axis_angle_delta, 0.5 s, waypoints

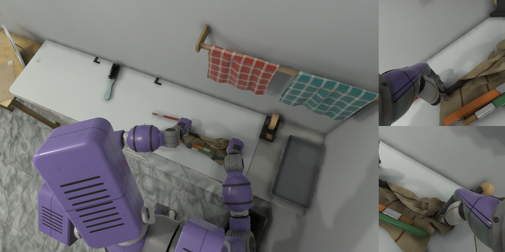R 475 -160 811, 0 14 -99, 100 -1 0, 0, tips 15 47 124, 22 52 126, 4 45 123, -13 46 121. L 483 67 820, 1 0 -100, -100 -4 -1, 6, tips 15 -34 125, 21 -55 126, 4 -55 126, -13 -48 122. Base. Camera 144 -190 1965, 30 21 -93, 39 -92 -8

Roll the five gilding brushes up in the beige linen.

right position: -0.1 -0.1 -0.5; rotation: -0.04 0.99 -0.11 0.3; thumb: 0.2 1.2 -0.4; index: -0.2 -1.2 -0.4; middle: 0.0 0.0 0.0; ring: 0.0 0.1 0.1
left position: 0.1 0.1 0.4; gripper: 0.0; thumb: 0.1 -1.3 -0.4; index: -0.1 0.8 -0.3; middle: 0.0 0.3 -0.2; ring: 0.0 0.0 0.0
base: 0.0 0.0 0.0
